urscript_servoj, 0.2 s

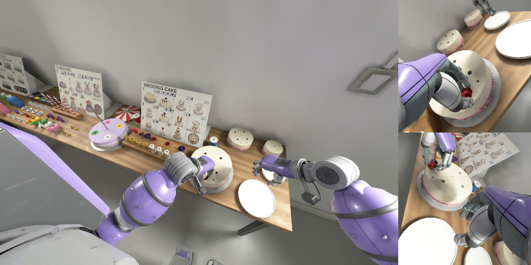R joints 29 44 -31 114 60 -66 -21, 385 -132 138, 0 0 -100, 50 86 0, 38, tips 15 21 124, 24 73 125, 6 73 125, -10 40 66. L joints 4 18 -24 127 8 -77 10, 329 84 97, -3 1 -100, -93 38 3, 18, tips 15 -29 124, 24 -62 125, 6 -62 125, -10 -43 56. Torso joints 521. Base. Head 20 48. Camera 99 27 635, 63 23 -74, 34 -94 0
servoj([0.4982, 0.7636, -0.5496, 1.9964, 1.0442, -1.1599, -0.3700]) # right
rq_move(155) # right
set_thumb([0.015, 0.021, 0.124]) # right
set_index([0.024, 0.073, 0.125]) # right
set_middle([0.006, 0.073, 0.125]) # right
set_ring([-0.010, 0.040, 0.066]) # right
servoj([0.0652, 0.3152, -0.4165, 2.2240, 0.1477, -1.3462, 0.1688]) # left
rq_move(207) # left
set_thumb([0.015, -0.029, 0.124]) # left
set_index([0.024, -0.062, 0.125]) # left
set_middle([0.006, -0.062, 0.125]) # left
set_ring([-0.010, -0.043, 0.056]) # left
set_torso([0.521])
set_base([0.000, 0.000, 0.0000])
set_head([0.3507, 0.8394])

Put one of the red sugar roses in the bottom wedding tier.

rq_move(154) # right
servoj([0.0578, 0.3159, -0.4177, 2.2079, 0.1440, -1.3223, 0.1670]) # left
rq_move(246) # left
set_thumb([0.014, -0.039, 0.121]) # left
set_index([0.023, -0.058, 0.123]) # left
set_middle([0.006, -0.057, 0.123]) # left
